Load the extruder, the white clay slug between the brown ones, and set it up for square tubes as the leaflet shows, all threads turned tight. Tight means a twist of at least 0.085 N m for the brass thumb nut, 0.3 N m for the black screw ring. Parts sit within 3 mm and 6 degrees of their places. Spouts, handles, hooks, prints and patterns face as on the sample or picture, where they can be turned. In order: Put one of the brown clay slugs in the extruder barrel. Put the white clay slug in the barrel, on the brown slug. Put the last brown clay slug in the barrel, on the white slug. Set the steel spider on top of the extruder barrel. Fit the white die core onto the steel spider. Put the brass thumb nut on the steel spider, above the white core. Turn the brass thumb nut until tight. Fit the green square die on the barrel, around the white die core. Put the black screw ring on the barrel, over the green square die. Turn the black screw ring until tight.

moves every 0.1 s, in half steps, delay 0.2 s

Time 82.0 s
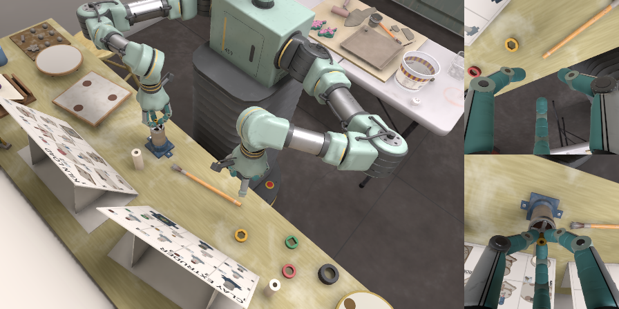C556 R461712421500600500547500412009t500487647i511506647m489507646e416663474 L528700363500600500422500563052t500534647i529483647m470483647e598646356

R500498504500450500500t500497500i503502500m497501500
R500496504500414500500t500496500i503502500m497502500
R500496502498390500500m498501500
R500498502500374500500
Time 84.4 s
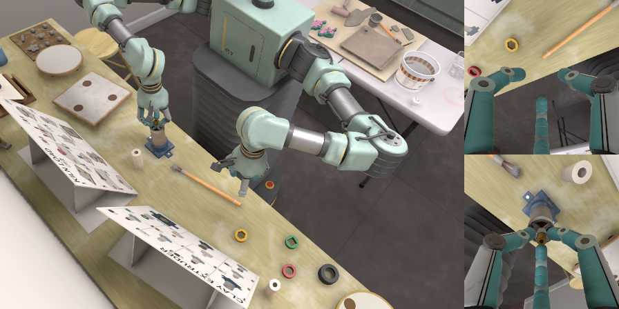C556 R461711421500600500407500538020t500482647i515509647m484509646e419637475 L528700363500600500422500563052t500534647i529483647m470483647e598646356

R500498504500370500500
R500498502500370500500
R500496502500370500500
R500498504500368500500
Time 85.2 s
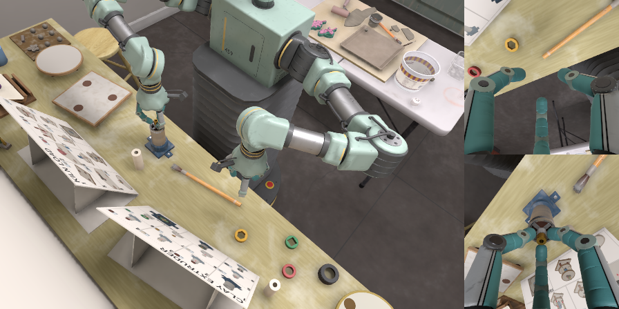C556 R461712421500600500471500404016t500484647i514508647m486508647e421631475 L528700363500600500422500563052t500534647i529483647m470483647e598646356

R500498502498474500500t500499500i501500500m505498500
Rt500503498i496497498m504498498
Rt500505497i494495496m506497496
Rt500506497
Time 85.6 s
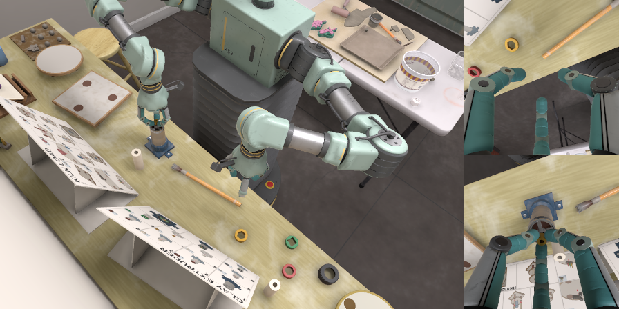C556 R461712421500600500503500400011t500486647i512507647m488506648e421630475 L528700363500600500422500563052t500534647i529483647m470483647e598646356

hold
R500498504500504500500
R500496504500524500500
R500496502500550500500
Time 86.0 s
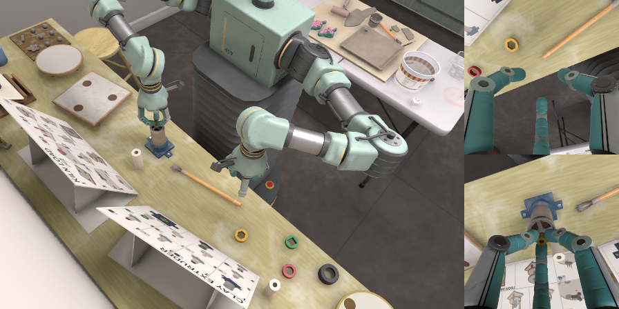C556 R461712421500600500503500400010t500487646i511506647m489506646e421630475 L528700363500600500422500563052t500534647i529483647m470483647e598646356

R500496502500584500500
R500498502500610500500
R500498504500624500500
R498498504500630500500i493496497m505496497
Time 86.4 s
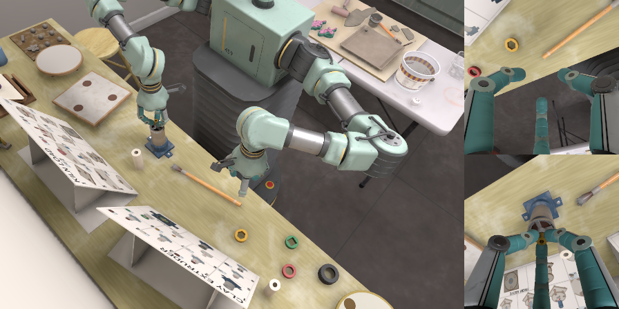C556 R461711421500600500470500405010t500487646i511506647m489507646e421631475 L528700363500600500422500563052t500534647i529483647m470483647e598646356

R500498504500630500500t500506497i492496496m506496496
R500498504500632500500t500507497i491495495m507495496
R500498504500632500500
R500498502498632500500
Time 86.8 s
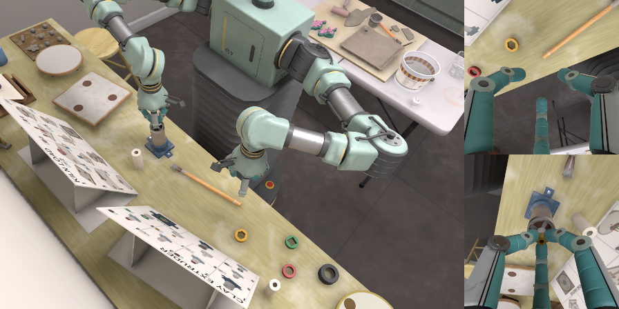C556 R461712421500600500412500453010t500488646i511506647m489506646e420634475 L528700363500600500422500563052t500534647i529483647m470483647e598646356

R500498502498630500500
R500498504500630500500
R500498504500630500500
R500498504500632500500
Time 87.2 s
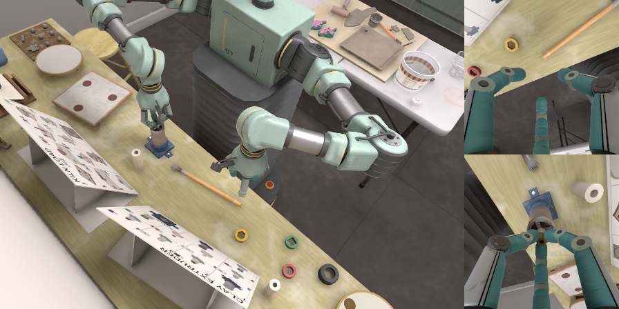C556 R461712421500600500402500520009t500488646i511506646m489506646e419637475 L528700363500600500422500563052t500534647i529483647m470483647e598646356

R500498502500632500500
R500498504500632500500
R500498502500632500500
R500498504500630500500
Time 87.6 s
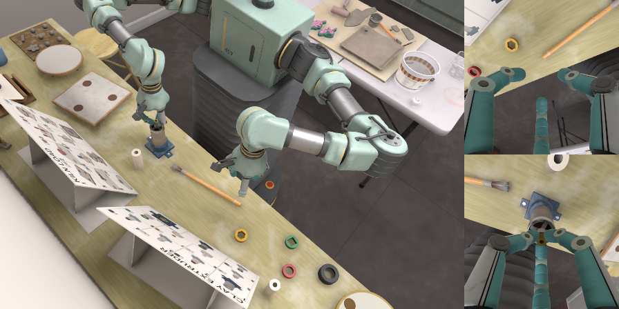C556 R461712421500600500453500588009t500488646i511506646m489506646e417641475 L528700363500600500422500563052t500534647i529483647m470483647e598646356

R500498504500630500500
R500498504500630500500
R500498502500632500500
R500498502500632500500
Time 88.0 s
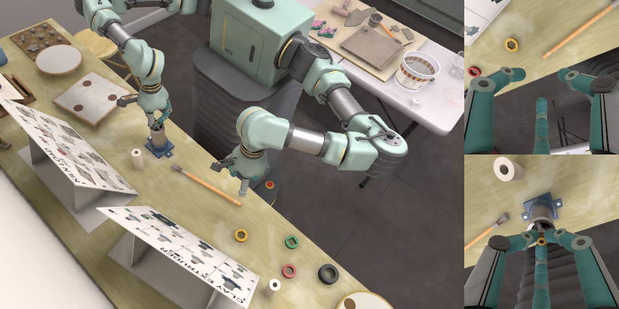C556 R461712421500600500529500596009t500488646i511506646m489506646e416645475 L528700363500600500422500563052t500534647i529483647m470483647e598646356

R500498502500632500500
R500498504500630500500
R500498504500630500500
R500498504500630500500
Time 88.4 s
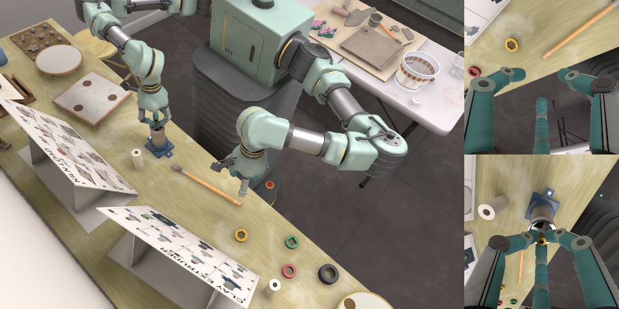C556 R461712421500600500588500547009t500488646i511506646m489506646e416651475 L528700363500600500422500563052t500534647i529483647m470483647e598646356

R500498502500632500500
R500498502500632500500
R500498502500632500500
R500498504500628500500
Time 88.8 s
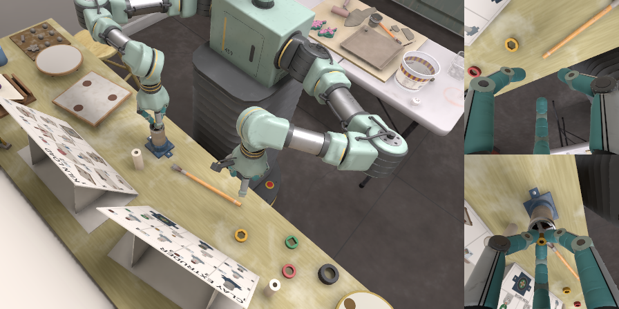C556 R461712421500600500596500470009t500488646i511506646m489506646e415656475 L528700363500600500422500563052t500534647i529483647m470483647e598646356

R500498504500610500500e502540494 Le498500498
R500498504500588500500t500505498i494496497m505497497
R500498502500556500500t500502499i498499499m502499499
R500498502500524500500t500499500i501500500m499500500
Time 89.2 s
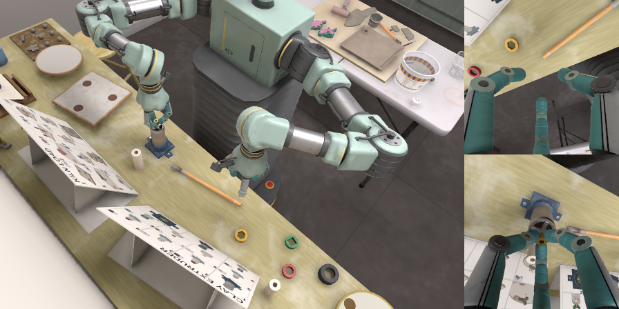C556 R461712421500600500557500418009t500488646i511506646m489506646e415661474 L528700363500600500422500563052t500534647i529483647m470483647e598646356

R500498502500484500500t500498500i502501500m498501500
R500498504500448500500t500497500i503502500m497502500
R500498504500414500500t500497500m497502500
R498498504498390500500m498501500
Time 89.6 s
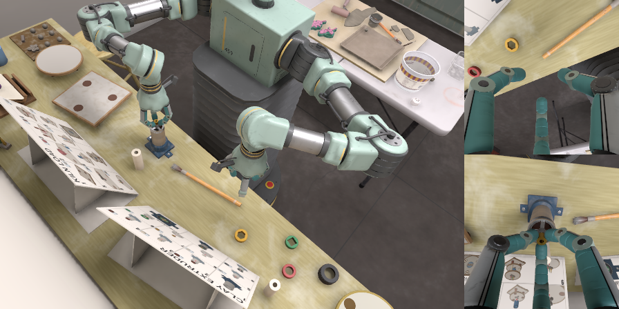C556 R461712421500600500542500409013t500486647i513507647m487507646e416663474 L528700363500600500422500563052t500534647i529483647m470483647e598646355

R500498504500376500500t500498500m499501500
R500496504500370500500i501501500
R500496502500368500500
R500498502500368500500
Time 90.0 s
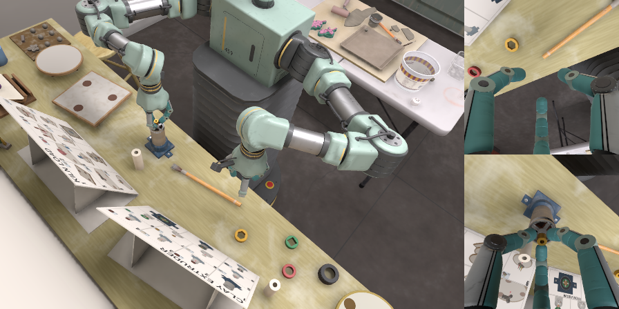C556 R461712421500600500588500453019t500483647i515509647m485508646e415657475 L528700363500600500422500563052t500534647i529483647m470483647e598646355

R500498502498370500500
R500498504498370500500
R500498504500370500500
R500496504500368500500
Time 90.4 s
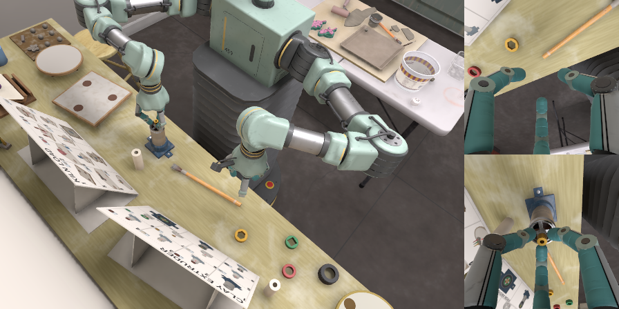C556 R461712421500600500596500530020t500482647i515509647m485509646e416651475 L528700363500600500422500563052t500534647i529483647m470483647e598646355

R500498502500368500500
R500496502500368500500
R500498502500370500500
R500496504500370500500
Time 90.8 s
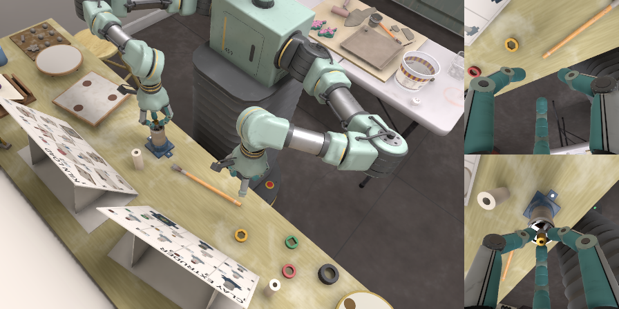C556 R461712421500600500546500589020t500482647i515509647m485509646e416645475 L528700363500600500422500563052t500534647i529483647m470483647e598646355

R500498504498370500500
R500498504498368500500
R500498504500368500500
R500498502500368500500
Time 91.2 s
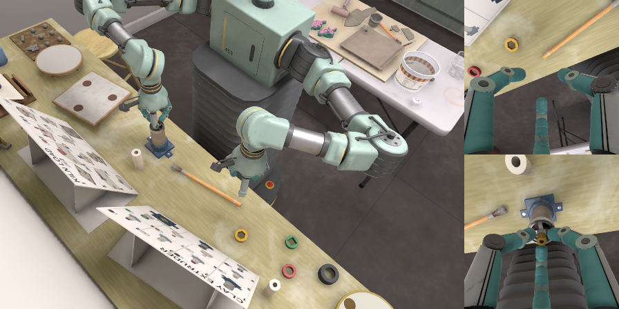C556 R461712421500600500480500598020t500482647i515509647m485509646e417642475 L528700363500600500422500563052t500534647i529483647m470483647e598646355

R500498502500370500500
R500498502500370500500
R500496504500370500500
R500498504500368500500
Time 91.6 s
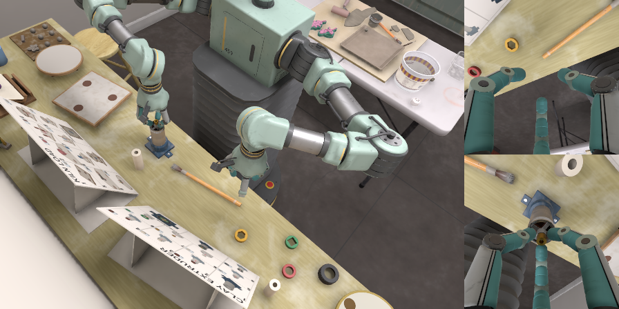C556 R461712421500600500411500546020t500482647i515509647m485509646e419637475 L528700363500600500422500563052t500534647i529483647m470483647e598646355

R500496504500368500500
R500498504500368500500
R500498502500370500500
R500498502500370500500
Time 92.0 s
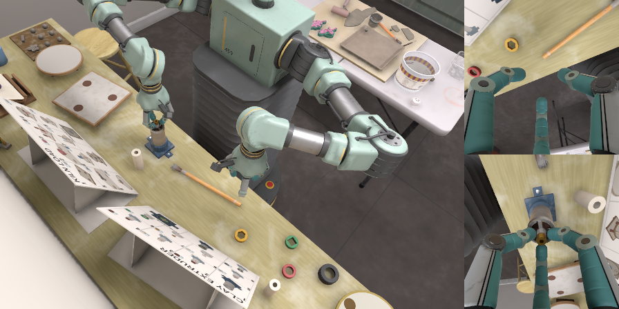C556 R461712421500600500405500470020t500482647i515509647m485509646e420634475 L528700363500600500422500563052t500534647i529483647m470483647e598646355

R500498502500370500500
R498496502500372500500t500504500i496497500m503498500
R498498504500388500500t500505500m504498500
R500498504500412500500t500505500i495497500m504498500
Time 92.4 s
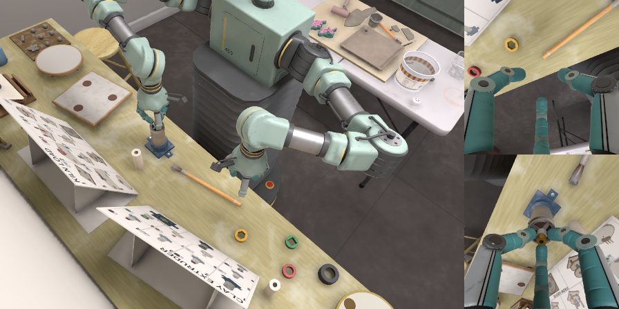C556 R461712421500600500454500411019t500482647i515509647m485509646e421631475 L528700363500600500422500563052t500534647i529483647m470483647e598646355

R500498504500446500500t500505500i495497500m504498500
R500498504500474500500t500500499i499499499m504498500
Rt500503498i496497497m503498498
Rt500506496i492494494m507496495
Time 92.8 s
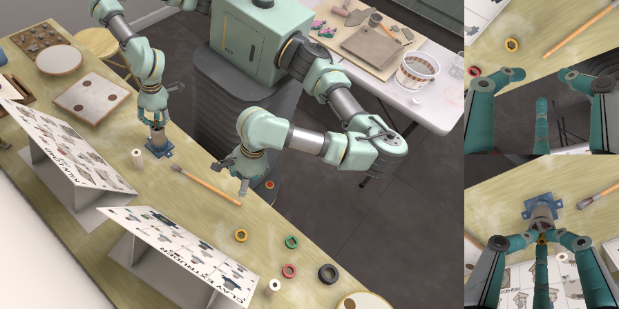C556 R461712421500600500499500400011t500487647i511507647m488507647e421630475 L528700363500600500422500563052t500534647i529483647m470483647e598646355

Rt500508497i491494495m508496495
Rt500505498i494496497m505498497
R500498502500504500500
R500498502500522500500
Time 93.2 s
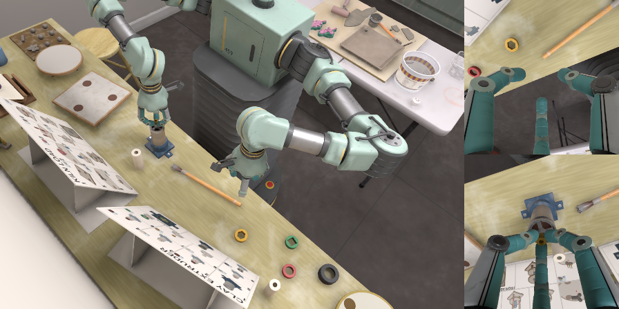C556 R461712421500600500503500400009t500487646i511507646m489506646e421630475 L528700363500600500422500563052t500534647i529483647m470483647e598646355

R500498502500548500500
R500498502498578500500
R500496504498602500500
R500498504498616500500
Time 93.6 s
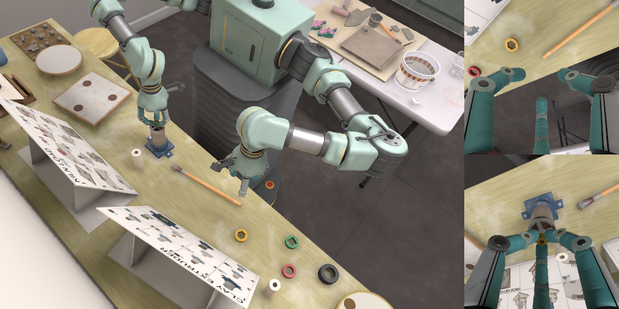C556 R461712421500600500486500401010t500487646i511507646m489507646e421631475 L528700363500600500422500563052t500534647i529483647m470483647e598646355

R500498504500622500500t500505498m505496498
R500498502500622500500t500506497i493495496m506495497
R500498502500622500500i492495496m507495496
R500498502500622500500t500507497
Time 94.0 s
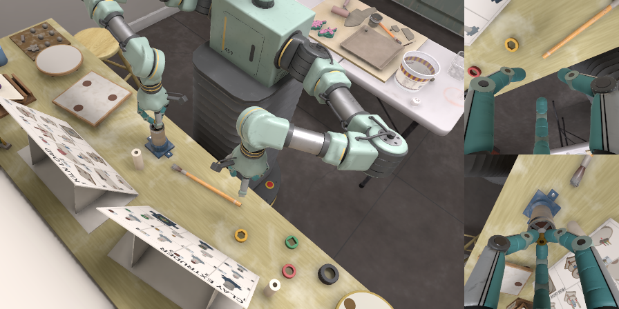C556 R461712421500600500433500426010t500487646i511507647m489507646e420632475 L528700363500600500422500563052t500534647i529483647m470483647e598646355

R500498504500622500500
R500498504498622500500
R500498504498622500500
R500498504498622500500
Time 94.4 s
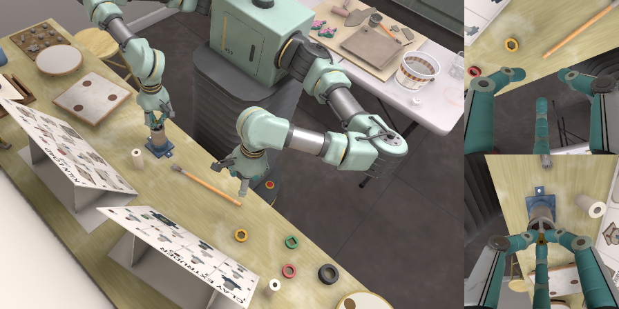C556 R461712421500600500401500489009t500487646i511506646m489506646e419635475 L528700363500600500422500563052t500534647i529483647m470483647e598646355

R500498502500622500500
R500498502500622500500
R500498502500620500500
R498498504500604500500
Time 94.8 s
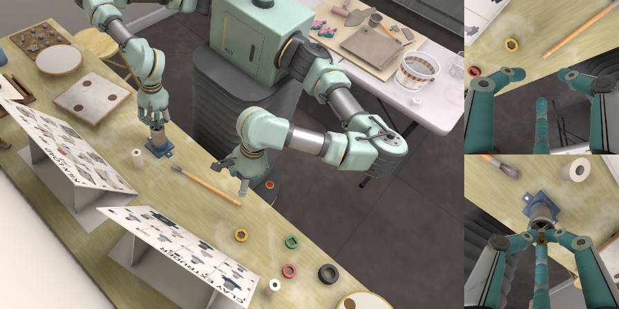C556 R461712421500600500425500566009t500487646i511506647m489506646e418639475 L528700363500600500422500563052t500534647i529483647m470483647e598646355

R500498504500582500500
R500498504500550500500
R500498502t500504498i494497497m504497498
hold
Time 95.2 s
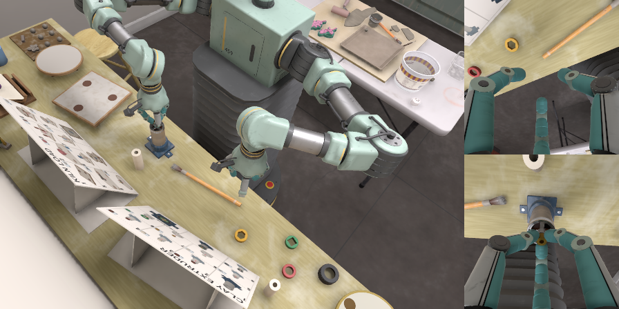C556 R461712421500600500474500597009t500487646i511506647m489506646e417642475 L528700363500600500422500563052t500534647i529483647m470483647e598646355

hold
hold
R500498504498524500500
R500498504498554500500
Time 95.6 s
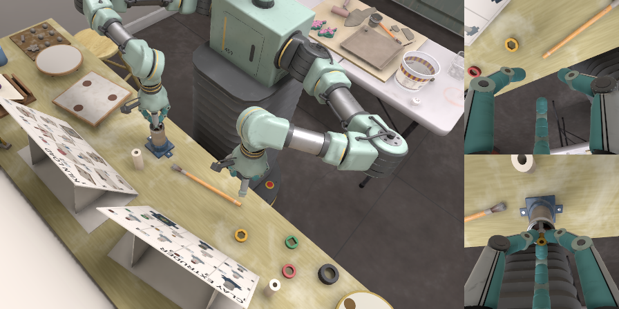C556 R461712421500600500480500598010t500487646i511507647m489506646e417642475 L528700363500600500422500563052t500534647i529483647m470483647e598646355

R500498504500590500500
R500498502500612500500
R500498502500628500500
R500498502500634500500t500506498i494495497m506496497
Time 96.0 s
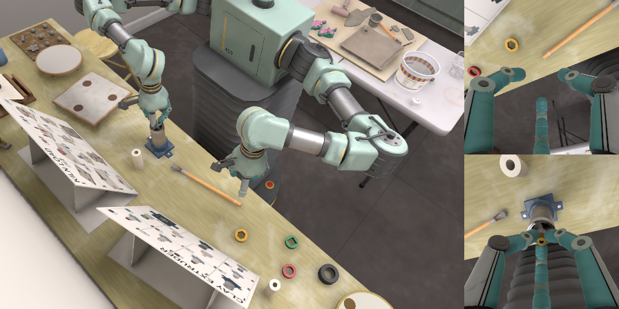C556 R461712421500600500506500600010t500487646i511507647m489506646e417644475 L528700363500600500422500563052t500534647i529483647m470483647e598646355

R500500504500636500500t500506497i493495496m507496496
R500498504500634500500t500507497i492494496m508495496
R500498504500634500500
R500498504500634500500t500506497
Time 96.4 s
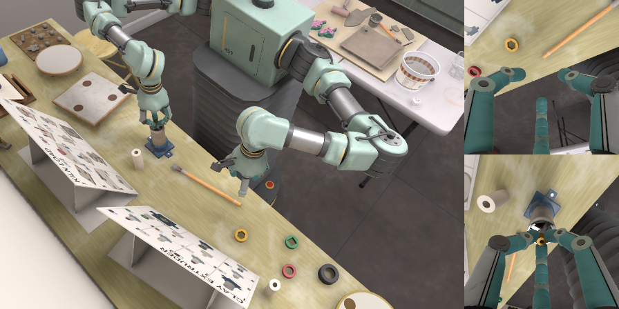C556 R461712421500600500581500559009t500488646i511507647m489506646e416650475 L528700363500600500422500563052t500534647i529483647m470483647e598646355

R500500502500634500500m507495496
R500500502498634500500
R500500502498634500500
R500500504500632500500
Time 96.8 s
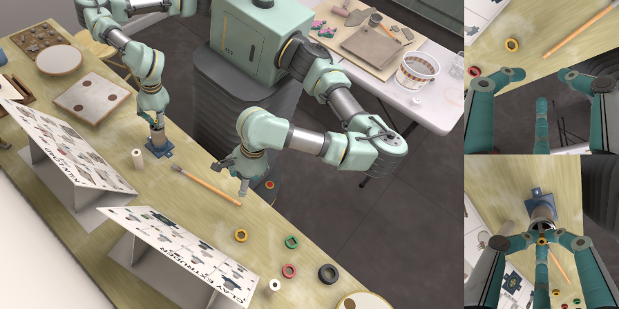C556 R461712421500600500598500483009t500488646i511506647m489506646e415656475 L528700363500600500422500563052t500534647i529483647m470483647e598646355

R500500504500616500500
R500498504500592500500t500505498i494497497m505496497
R500498502500556500500t500502499i498499499m502499499
R500498502500524500500t500499500i501500500m499500500
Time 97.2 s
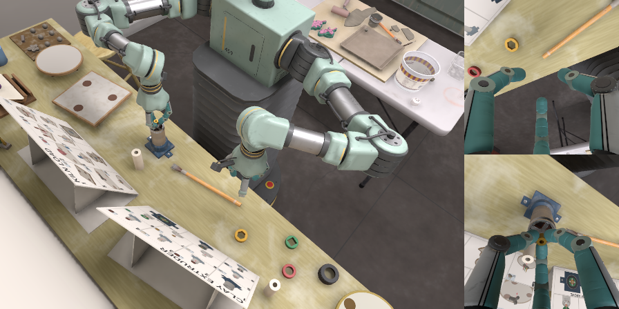C556 R461712421500600500560500420009t500487646i511506647m489506646e416661474 L528700363500600500422500563052t500534647i529483647m470483647e598646355

R500500502500484500500t500498500i502501500m498501500
R500500504500450500500t500497500i503502500m497502500
R500498504500414500500t500497500m497502500
R500496504500390500500
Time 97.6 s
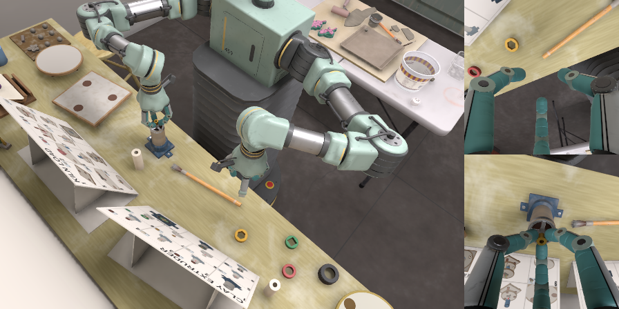C556 R461712421500600500548500412012t500486647i512507647m488507646e416662474 L528700363500600500422500563052t500534647i529483647m470483647e598646355

R500496504500374500500i502501500
R500496504500370500500t500499500
R500496502500368500500m499500500
R500496502500370500500
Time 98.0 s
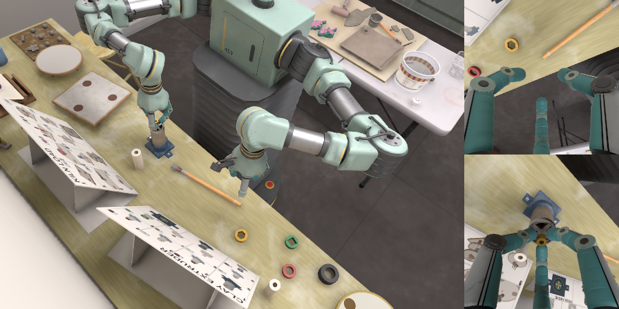C556 R461712421500600500593500462019t500483647i515509647m485509646e416655474 L528700363500600500422500563052t500534647i529483647m470483647e598646355

R500498502500370500500
R500498502500370500500
R500496502500368500500
R500496504500368498500
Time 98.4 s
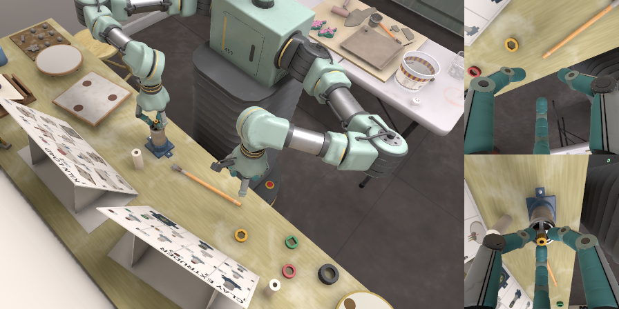C556 R461712421500600500592500539020t500482647i516509647m485509646e416649475 L528700363500600500422500563052t500534647i529483647m470483647e598646355

R500496504500368498500
R498498504500370500500
R498498502498370500500
R500498502498370500500
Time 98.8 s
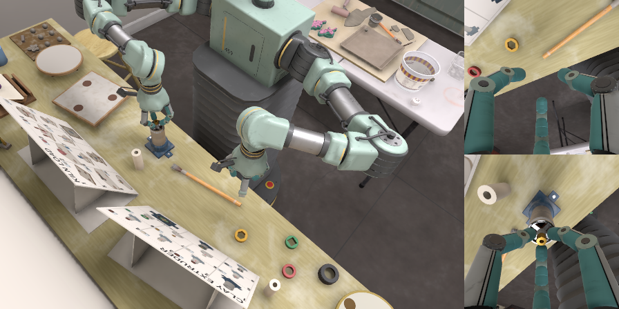C556 R461712421500600500546500589020t500482647i516509647m484509646e417645475 L528700363500600500422500563052t500534647i529483647m470483647e598646355

R500496504500368500500
R500496504500368500500
R500496504500368500500
R500498502500370500500
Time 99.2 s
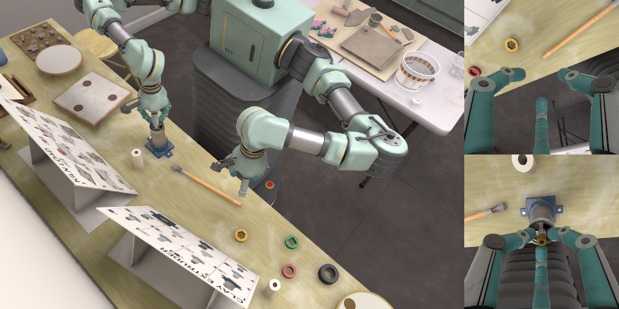C556 R461712421500600500461500592020t500482647i516509647m484509646e418640475 L528700363500600500422500563052t500534647i529483647m470483647e598646355

R500498502500370500500
R500498504500370500500
R500496504500368500500
R500496504500368500500
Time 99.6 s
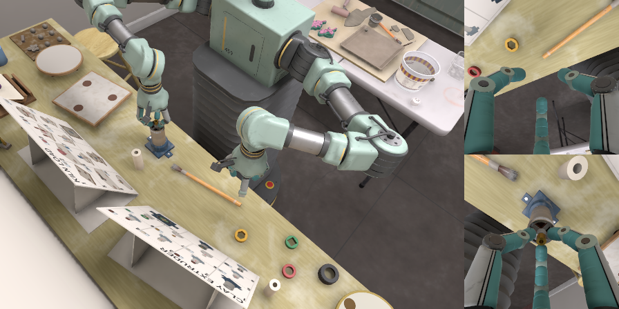C556 R461712421500600500411500546020t500482647i516509647m484509646e419637475 L528700363500600500422500563052t500534647i529483647m470483647e598646355

R500496502500368500500
R500498502500370500500
R500496502500370500500
R500498504500370500500
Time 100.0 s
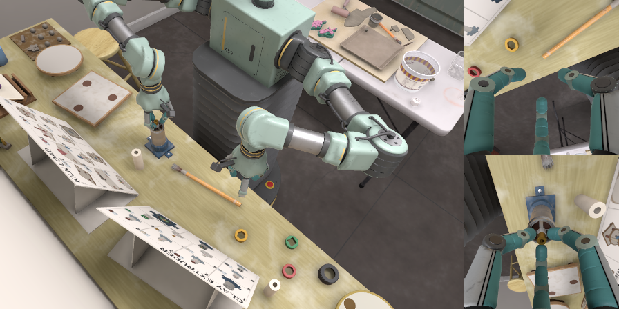C556 R461712421500600500408500460020t500482647i516509647m484509646e420633475 L528700363500600500422500563052t500534647i529483647m470483647e598646355

R500496504500368500500
R500498504500372500500t500504500i496498500m503498501
R500498504500388500500t500505500i495497500m504498501
R500498502500412500500t500505500i495497500m504498500
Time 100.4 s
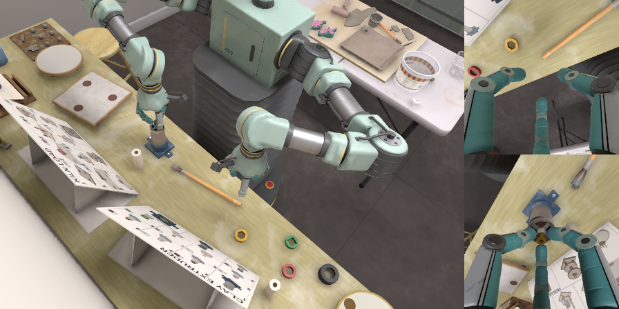C556 R461712421500600500454500411020t500482647i516509647m484509646e421631475 L528700363500600500422500563052t500534647i529483647m470483647e598646355

R500498502500446500500t500505500i494497500m506497500
Rt500500499i499499499m506497499
Rt500503499i496497498m504498498
Rt500506497i492495495m508496495
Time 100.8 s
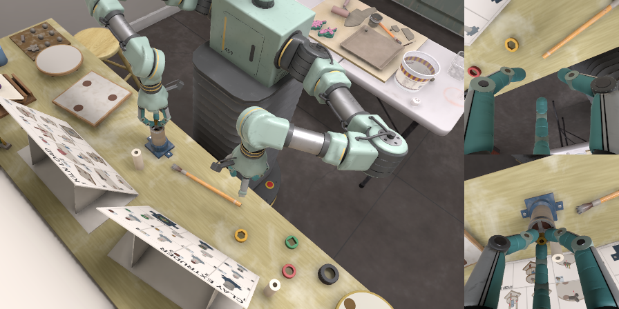C556 R461712421500600500511500401011t500487647i511507648m488507648e422629475 L528700363500600500422500563052t500534647i529483647m470483647e598646355

Ri492496496m505497496
R500496504500502500500t500507497i491495495m507496496
R500498504500520500500t500510495i488493493m511494493
R500498504500542500500i487492492m513493492
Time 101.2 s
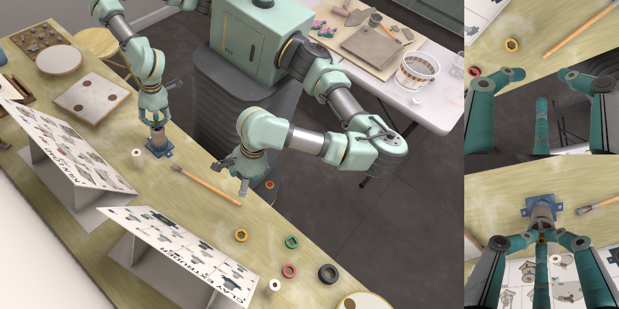C556 R461712421500600500512500401010t500487647i511506647m489506647e422629475 L528700363500600500422500563052t500534647i529483647m470483647e598646355

R500500504500572500500t500510495
R498498502498594500500m512493493
R498500502498608500500
R500500502498610500500
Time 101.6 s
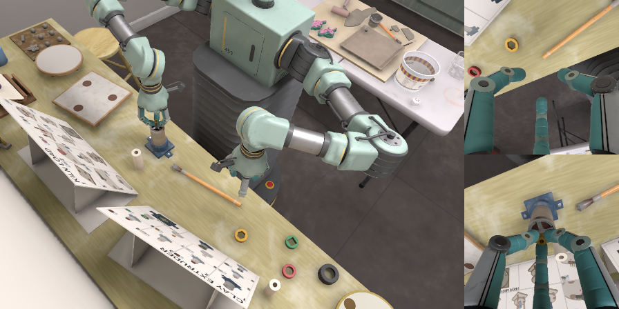C556 R461712421500600500484500401009t500488647i511506647m490506646e421631475 L528700363500600500422500563052t500534647i529483647m470483647e598646355

R500500504500596500500
R500500502500576500500t500512494i484493491m512491492
R498500502500546500500m512490492
hold
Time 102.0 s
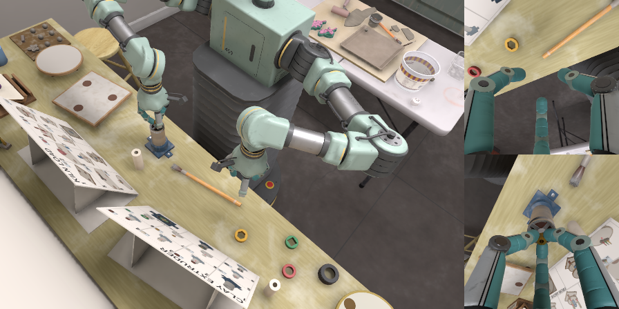C556 R461712421500600500430500429009t500488647i512505647m490507646e420633475 L528700363500600500422500563052t500534647i529483647m470483647e598646355

Rt500513493i482493490m513489491
Rt500514492i480492488m514488490
hold
Rt500511495i485494492m511491493
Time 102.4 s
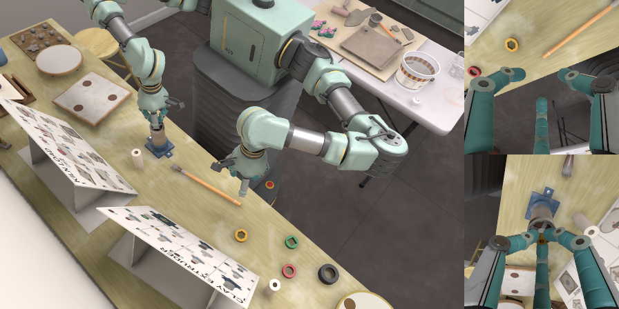C556 R461712421500600500420500439008t500488646i512504647m491507646e420633475 L528700363500600500422500563052t500534647i529483647m470483647e598646355

R500498502500502500500t500504499i495498498m504497498
R500498502500500500500t500499500i501500500m499501500
R500498502500484500500t500498500i502501500m498501500
R500498502500462500500t500497500i503502500m497502500
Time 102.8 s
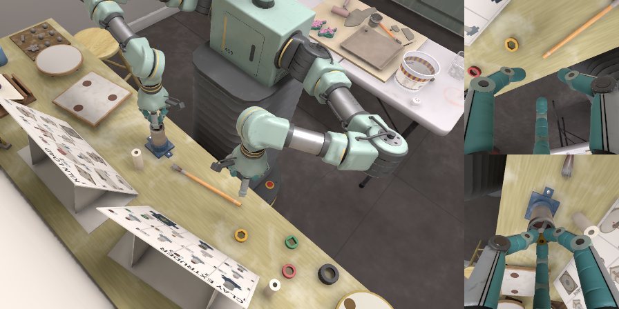C556 R461712421500600500420500440009t500487647i512504647m490507646e420633475 L528700363500600500422500563052t500534647i529483647m470483647e598646355

R500498504500436500500t500497500i503502500m497502500
R500496504500420500500t500501500i494500500m503497501
R500496504498422500500i494499500m503497501
R500496504500436500500t500501500m504496500
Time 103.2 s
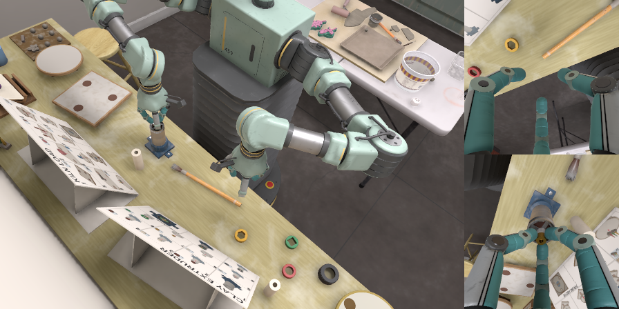C556 R461712421500600500437500422016t500483647i515506647m487509646e421632475 L528700363500600500422500563052t500534647i529483647m470483647e598646355

R500496504500460500500t500502499i497499498m502498498
Rt500506497i493496496m506497496
Rt500509496i490494494m509495494
Ri492494495
